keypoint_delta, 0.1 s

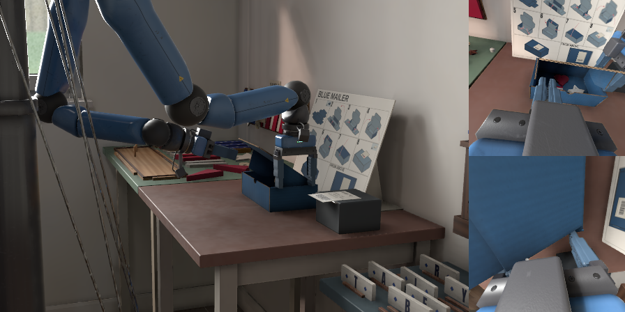R 159 349 1554, 1 100 -4, 95 0 32, 80. L -6 301 1696, 91 30 30, 31 1 -95, 6. Base. Camera 427, 0 18 98, 100 0 0

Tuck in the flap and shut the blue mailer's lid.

R500514499500500499501501498 L505456464487529501491530489 B500500500
